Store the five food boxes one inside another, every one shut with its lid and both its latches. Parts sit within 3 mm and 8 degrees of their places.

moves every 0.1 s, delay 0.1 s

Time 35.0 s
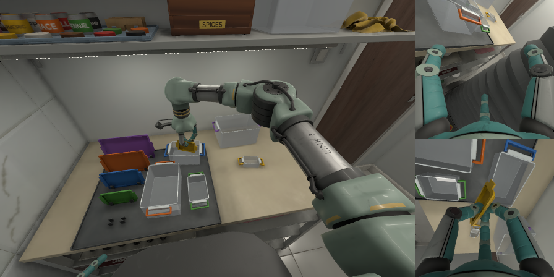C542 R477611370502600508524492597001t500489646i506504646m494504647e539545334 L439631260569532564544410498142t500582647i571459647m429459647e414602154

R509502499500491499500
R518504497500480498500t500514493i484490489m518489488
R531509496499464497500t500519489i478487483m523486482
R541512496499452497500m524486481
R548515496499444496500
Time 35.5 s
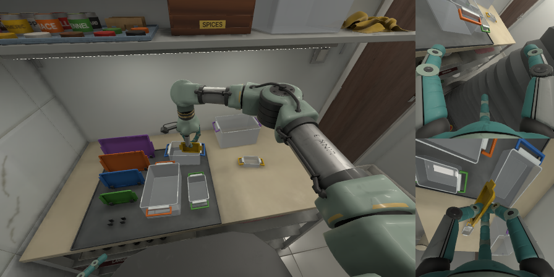C542 R483613369502600508501492600000t500490646i506504646m495504646e544547334 L439631260569532564544410498142t500582647i571459647m429459647e414602154

R551517496499440495500
R552517495499439495500
R551517495499438494500
R551517495499439494500
R550517495501439493500
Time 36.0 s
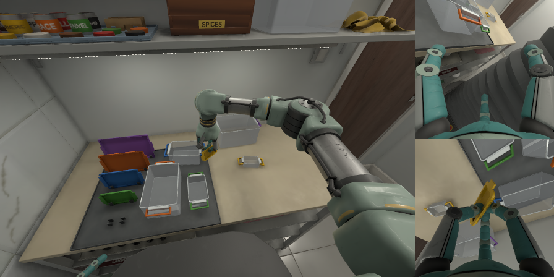C542 R502620368502600508428495569000t500490646i506504646m495504646e563557334 L439631260569532564544410498142t500582647i571459647m429459647e414602154

R549517495503442491500
R546516495507445489500
R543514494510449488500e538524485
R539513494513453487500
R536512494515457487500
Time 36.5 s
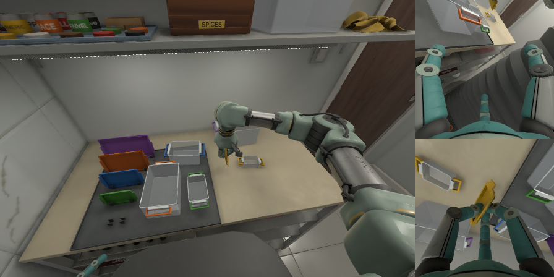C542 R520626366505598518400506500000t500490646i506504646m495504646e580566329 L439631260569532564544410498142t500582647i571459647m429459647e414602154

R534511495516460486500
R533511495516462485500
R532511495517464484500
R532511495517466482500
R531511494518467480500
